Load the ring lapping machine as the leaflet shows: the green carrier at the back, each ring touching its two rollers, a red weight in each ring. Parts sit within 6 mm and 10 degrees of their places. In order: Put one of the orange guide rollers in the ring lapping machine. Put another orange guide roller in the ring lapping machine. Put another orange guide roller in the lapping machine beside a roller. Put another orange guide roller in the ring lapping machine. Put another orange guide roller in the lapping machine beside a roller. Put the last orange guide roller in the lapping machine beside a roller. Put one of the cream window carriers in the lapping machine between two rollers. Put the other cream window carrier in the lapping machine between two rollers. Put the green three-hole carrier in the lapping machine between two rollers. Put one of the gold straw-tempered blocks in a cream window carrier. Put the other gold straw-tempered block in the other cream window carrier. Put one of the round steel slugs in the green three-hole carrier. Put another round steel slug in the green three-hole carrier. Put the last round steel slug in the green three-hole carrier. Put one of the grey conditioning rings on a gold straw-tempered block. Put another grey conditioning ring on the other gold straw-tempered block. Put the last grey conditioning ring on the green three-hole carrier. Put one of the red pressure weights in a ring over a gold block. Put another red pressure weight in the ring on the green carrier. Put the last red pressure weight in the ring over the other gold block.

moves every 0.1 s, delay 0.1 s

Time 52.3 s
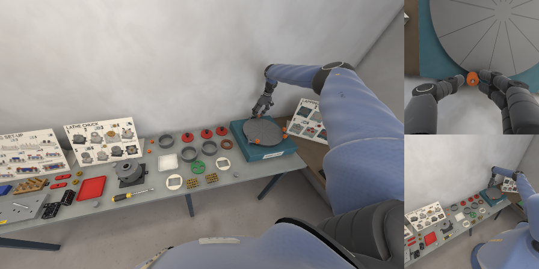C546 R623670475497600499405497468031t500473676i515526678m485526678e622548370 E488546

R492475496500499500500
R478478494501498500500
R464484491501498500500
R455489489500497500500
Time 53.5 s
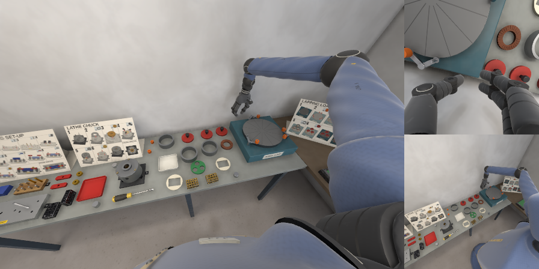C546 R575660466496600502409497458032t500472676i515527678m485527678e623540370 E488546

R447501488501497501500
R447502488500496501500
R447504488500496501500
R447504488501497500500e472505512
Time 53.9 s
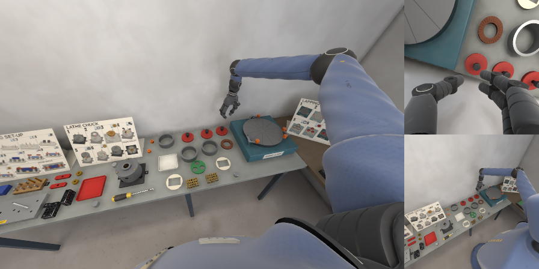C546 R551660461495600503412497453032t500472676i515527678m485527678e615539374 E488546

R447504487501497500500e473503511
R447504488501496501500
R448505488501496501500
R447504489501497501500
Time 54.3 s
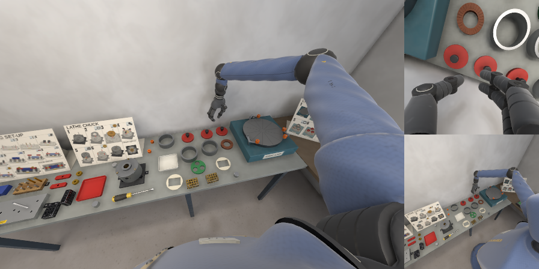C546 R528663456495600504414498448032t500472676i515527678m485527678e603541378 E488546

R447505488501497501500
R447506488501496500500e463507510
R448506488501497500500e461505509
R447505488501497501500
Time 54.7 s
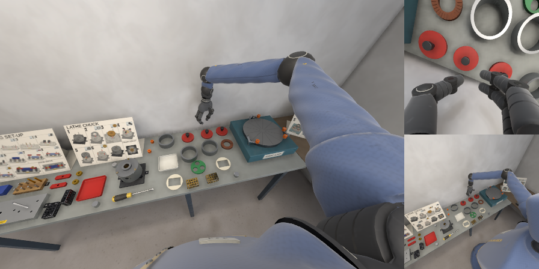C546 R505667452494600505417498444032t500472676i515527678m485527678e589544382 E488546

R447507487501496501500
R448507488501496500500
R448506489501497500500
R447506488501497500500e454508503
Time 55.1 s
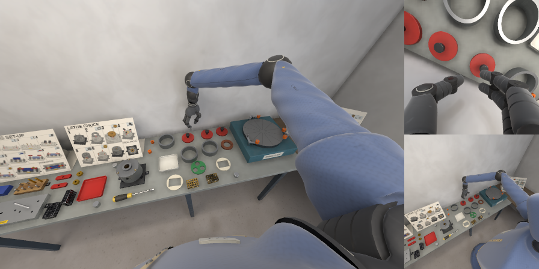C546 R482671447494600505420498439032t500472676i515527678m485527678e572548385 E488546

R448508488501497500500e453508501
R448508488501496500500
R448508488501496500500
R448510488501497500500
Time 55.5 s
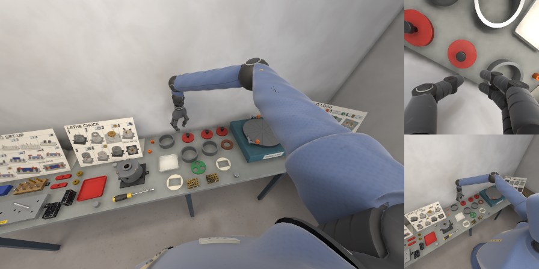C546 R460675443494600506424499435032t500472676i515527678m485527678e553551386 E488546

R448510488501497500500
R448510488501497500500
R448511488501497500500e446511487
R449511488501496500500
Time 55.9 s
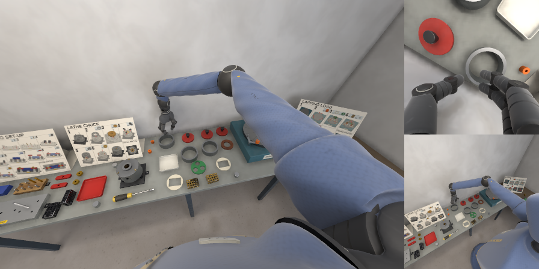C546 R437680438494600506427499432032t500472676i515527678m485527678e531557383 E488546

R449512488501496500500
R451515488501497500500
R455516489501497500500
R465514492
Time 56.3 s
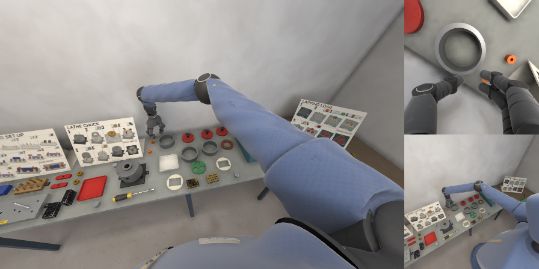C546 R415686434494600505431499428032t500472676i515527678m485527678e507562375 E488546

R477512494501498500500
R489506497
R498501498501500501500
hold
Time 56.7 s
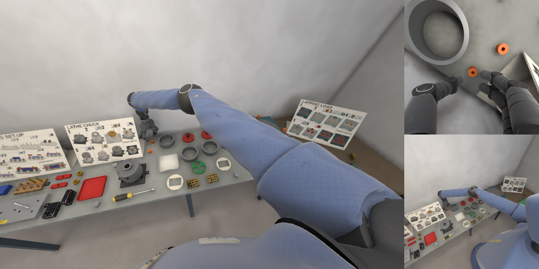C546 R404691432494600505433500426032t500472676i515527678m485527678e493568368 E488546

hold
hold
hold
R501499499
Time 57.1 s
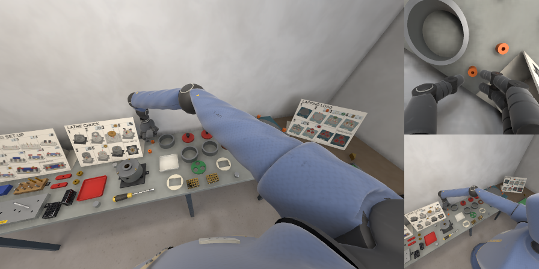C546 R403692432493600506433500426032t500472676i515527678m485527678e494568369 E488546

hold
hold
R501498499
hold
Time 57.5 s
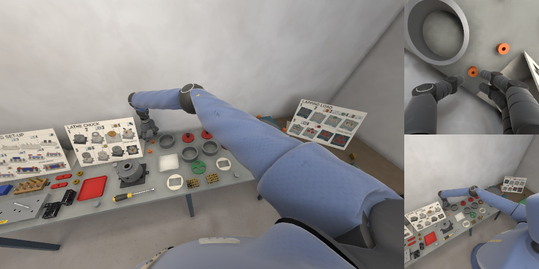C546 R404692432493600506433500426032t500472676i515527678m485527678e495568369 E488546

hold
R500508498
R500516498500500499500
R500519497
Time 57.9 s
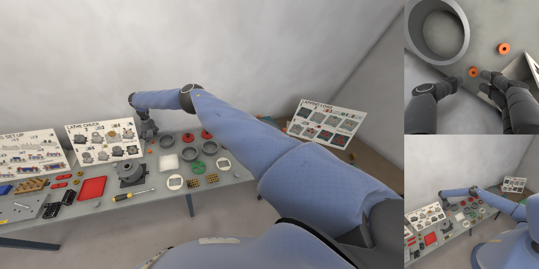C546 R404693433493600506433500426032t500472676i515527678m485527678e494569369 E488546

R499517498
R501514498
R501509498
R501504499
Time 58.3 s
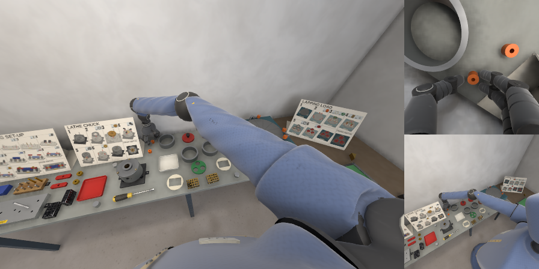C546 R404701432494600506433500426032t500472676i515527678m485527678e491575365 E488546

hold
hold
hold
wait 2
R500498497
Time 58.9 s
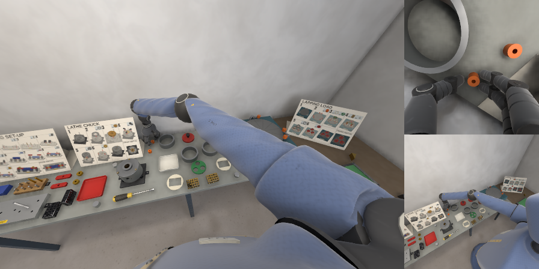C546 R404703432494600506433500426032t500472676i515527678m485527678e490576365 E488546

hold
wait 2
Rt500504500i500495500m500495500
hold
Ri500495500
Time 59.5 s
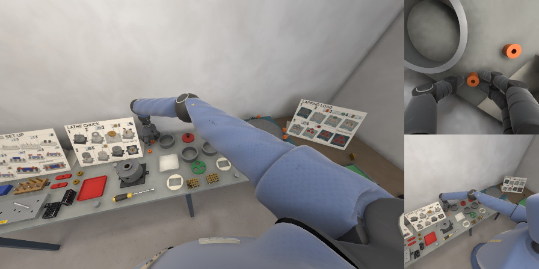C546 R404702432494600506433500426030t500473676i515526678m485526678e490575365 E488546

Rt500504500i500495500m500495500
Rt500504500i500495500m500496500
Ri500495500m500496500
Rt500504500i500494499m500495500
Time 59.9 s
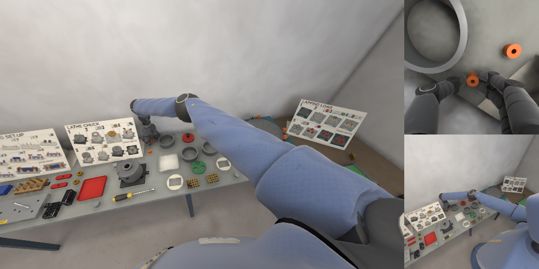C546 R404702432494600506433500426019t500478676i515520678m485520678e490575365 E488546

Rt500499500i500500499m500495500
Rt500504499i500496499m500497499
Rt500510496i500492497m500494497
Rt500511496
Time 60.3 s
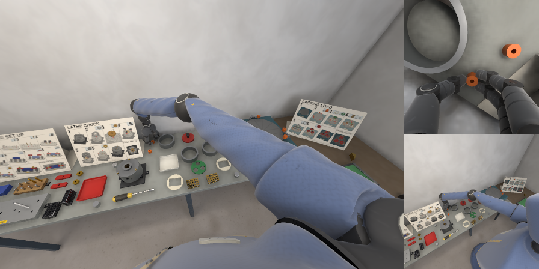C546 R404702432494600506433500426017t500478677i515518678m485517678e490575365 E488546

hold
Rt500510497i500492498m500493498
hold
hold
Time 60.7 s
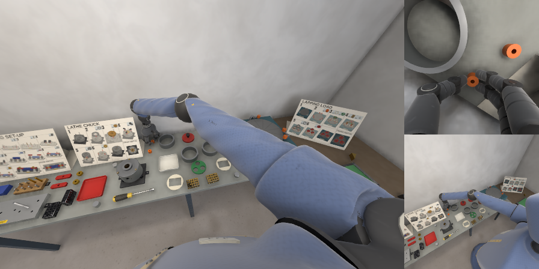C546 R404702432494600506433500426015t500480676i515517678m485517678e490575365 E488546

R501490498
R503481499
R509470501500501500500
R518464502500502499500e521475515
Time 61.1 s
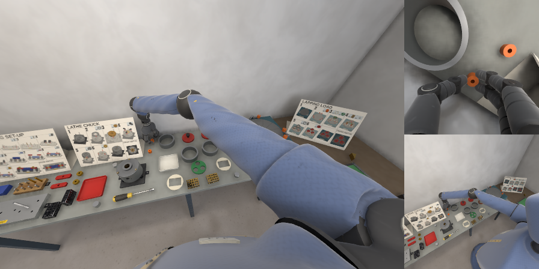C546 R405697432494600506433500426014t500480676i515517679m485517678e493573367 E488546

R529462504500503500500t500510496i500491496m500492497e533472521
R538464506499503500500t500511496i500490496m500491497
R545469508499503500500t500513495i500489496m500490496
R547474508499503500500i500489496
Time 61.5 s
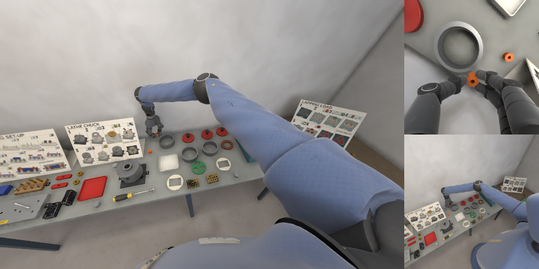C546 R418682435494600507430501429014t500480676i515517678m485517678e509560376 E488546

R549477509499503500500t500514494m500490496
R550480509499503499500
R551483509499503499500e542487509
R550485509499503499500e542487507
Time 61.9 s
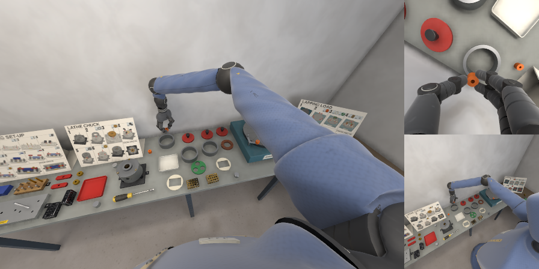C546 R439673438495600507426501432014t500481676i515517678m485517678e532553383 E488546

R551485509500503500500e543490505
R552486509499503500500
R552487510499503500500
R551492509499503499500t500512496i500490496m500491497
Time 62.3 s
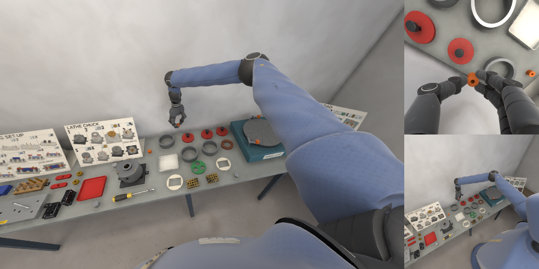C546 R462667443495600507423500436014t500481676i515517678m485517678e554546386 E488546

R551489510500503499500t500509497i500492497m500493498
R552490509500503499500e540492497
R552491509500503499500
R551491509500503500500
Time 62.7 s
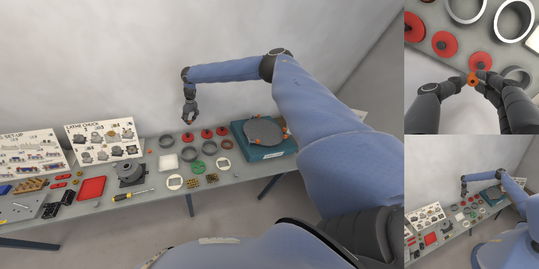C546 R485662447496600508420501439014t500480676i515517678m485517678e573542385 E488546

R552492509500503500500t500510496
R552493509500503499500e534495493
R551493510500503499500
R551494510499503499500m500492497
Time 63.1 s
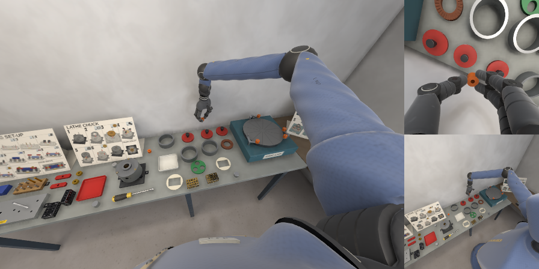C546 R508660452496600508418501443014t500480676i515517678m485517678e591540382 E488546

R552496509499503499500
R552495509500503500500
R553495509500503500500e531499489
R553496509500503500500e528497489
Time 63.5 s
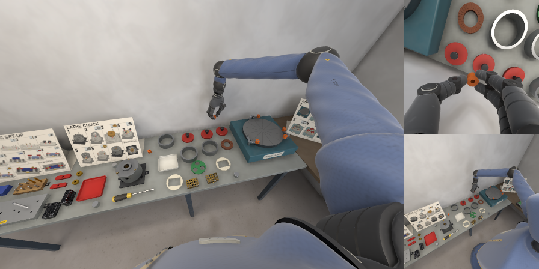C546 R532659456496600507415501447014t500480676i515517678m485517678e606539377 E488546

R551496509500503499500
R551497509500503499500
R552497509501503500500
R553498509501503500500e522501489
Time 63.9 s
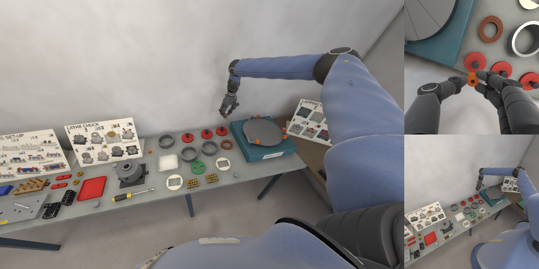C546 R555658461497600507413501451014t500480676i515517678m485517678e618538372 E488546

R552499509500503500500
R550499509500503500500
R552501509500503499500
R552501509500503499500
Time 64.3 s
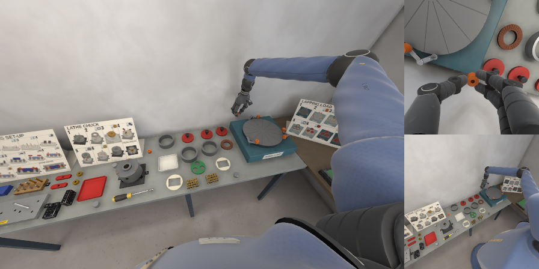C546 R578659465496600508411500455014t500480676i515517678m485517678e628539367 E488546

R550503509500503500500e509505495
R546504508501503500500e507505496
R537504506
R526505503500501499500
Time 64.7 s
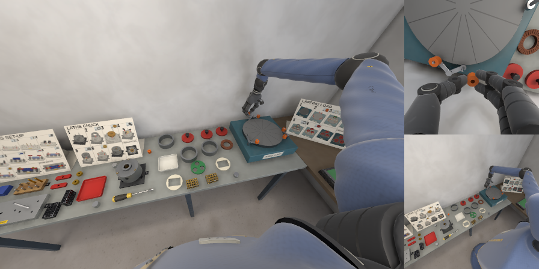C546 R600661470496600508409500459014t500480676i515517678m485517678e633540363 E488546

R512503501t500511496i500490497m500491497
hold
hold
hold
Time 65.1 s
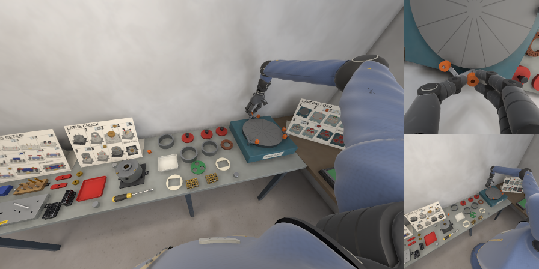C546 R605663470497600507409500459014t500481676i515517678m485517678e634541363 E488546

hold
hold
R498498499
hold
hold
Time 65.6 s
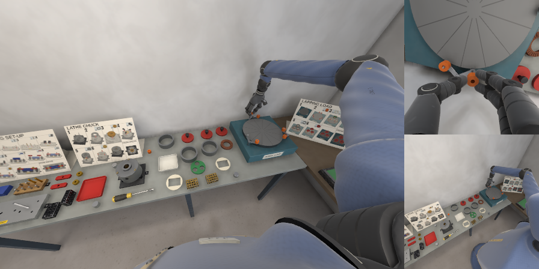C546 R604663471497600508409501459014t500481676i515517678m485517678e634541363 E488546

hold
R499504499500500501500
R498510500499501501500
R498512500498500501500
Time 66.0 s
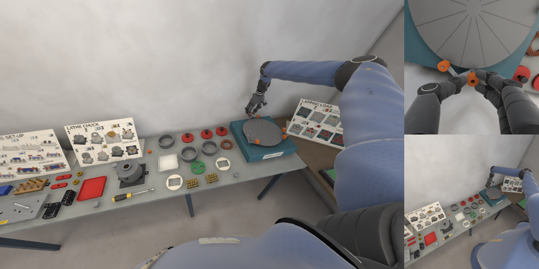C546 R605664471496600507409500459014t500481676i515517678m485517678e634542363 E488546

R498509500
R499508498499500500500
R499508498
R499508499
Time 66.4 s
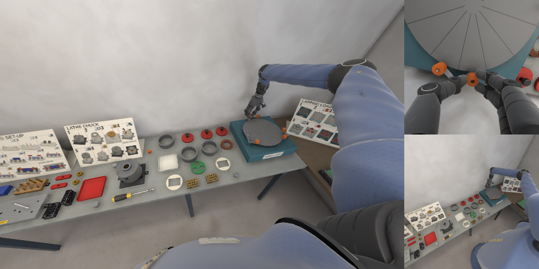C546 R604669471496600505409498459014t500480676i515517678m485517678e631545365 E488546

R499507499500500500500
R499504498
hold
Rt500514495i500489496m500490496
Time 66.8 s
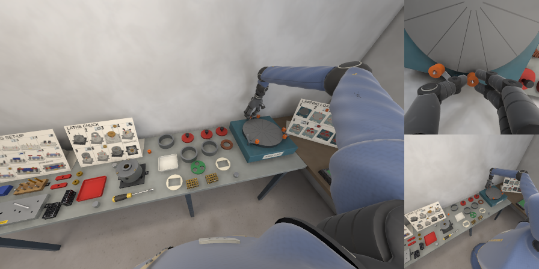C546 R604672471496600505409498459014t500480676i515517678m485517678e630547366 E488546

hold
Rt500510496i500492497m500492497
R499499498t500503499i500497499m500498499
R499498498t500499500i500501500m500501500
Rt500498500i500502500m500502500
Rt500497500i500504500m500503500
R499498498t500496500i500504500m500505500
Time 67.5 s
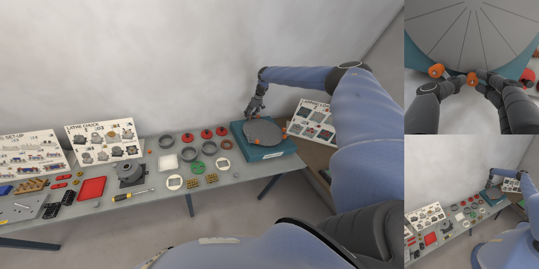C546 R604672471496600505409498459018t500478676i515519678m485518678e630547366 E488546

Rt500494500i500508500m500507500
Rt500497500i500506500
Ri500504500
hold
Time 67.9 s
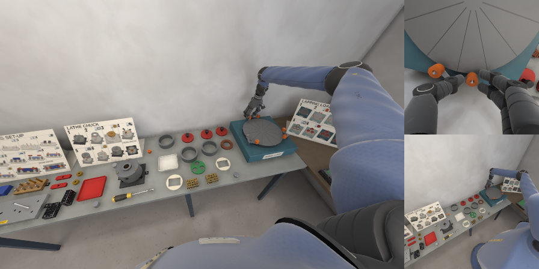C546 R604672471496600505409498459030t500473677i515525678m485525678e630547366 E488546

hold
R499491499t500499500m500501500
R499482499
R498476498500499500500
R493474496499498501500e495490503
